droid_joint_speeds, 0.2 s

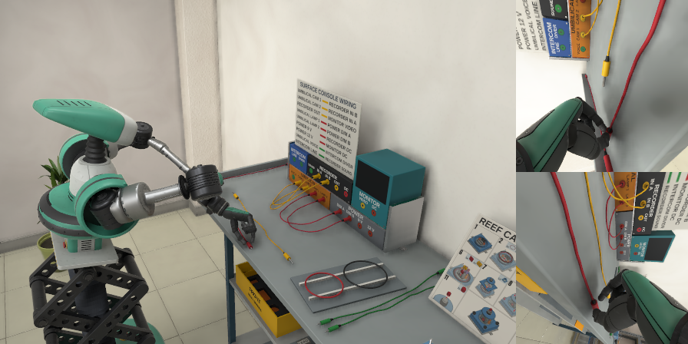R joints 122 28 -133 112 52 -95 79, 516 -233 21, -5 -74 -67, 99 -11 5, 7, tips 15 31 124, 15 62 125, 6 44 74, -9 40 65, -22 39 60. L joints 101 39 -109 108 28 -95 56, 566 218 19, 11 72 -68, -99 10 -6, 0, tips 16 -38 121, 17 -55 123, 6 -43 72, -10 -40 64, -21 -39 58. Torso joints 196. Base. Camera -92 -1454 948, 42 80 -43, 88 -47 0

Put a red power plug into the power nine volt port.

[-0.11, -0.12, -0.10, -0.11, -0.02, 0.09, 0.12, 0.89, 0.000, 0.000, 0.000, 0.000, 0.000, 0.000, 0.000, 0.000, 0.000, 0.000, 0.000, 0.000, 0.000, 0.000, 0.000, -0.04, -0.07, -0.14, -0.10, -0.03, 0.10, 0.12, 0.89, -0.003, 0.037, 0.011, -0.007, -0.039, 0.013, 0.000, -0.005, 0.012, 0.000, 0.002, 0.014, -0.001, 0.000, 0.009, 0.008, 0.000, 0.000, 0.00]
